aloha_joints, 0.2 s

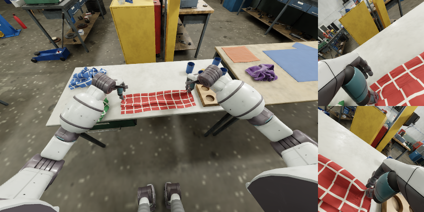R joints 45 48 -32 115 -150 75 -140, 682 -272 870, 2 -1 -100, 100 1 2, 0, tips 23 46 153, 32 65 155, 6 61 154. L joints 44 35 -29 112 20 -81 37, 703 211 847, 1 1 -100, -100 -2 -1, 54, tips 21 -20 153, 30 -95 154, 6 -95 154. Torso joints 492. Base. Camera 179 -7 1444, 55 -5 -84, -9 -100 0
[0.762, 0.607, -0.505, 1.950, 0.347, -1.410, 0.644, 0.46, 0.021, -0.020, 0.153, 0.030, -0.095, 0.154, 0.006, -0.095, 0.154, 0.783, 0.839, -0.557, 2.012, -2.623, 1.306, -2.436, 0.00, 0.023, 0.046, 0.153, 0.032, 0.065, 0.155, 0.006, 0.061, 0.154, 0.492, 0.000, 0.000, 0.000]

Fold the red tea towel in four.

[0.754, 0.601, -0.510, 1.932, 0.337, -1.387, 0.642, 0.46, 0.021, -0.020, 0.153, 0.030, -0.095, 0.155, 0.006, -0.095, 0.154, 0.783, 0.840, -0.557, 2.012, -2.622, 1.306, -2.436, 0.00, 0.025, 0.076, 0.141, 0.028, 0.045, 0.146, 0.006, 0.053, 0.149, 0.492, 0.000, 0.000, 0.000]
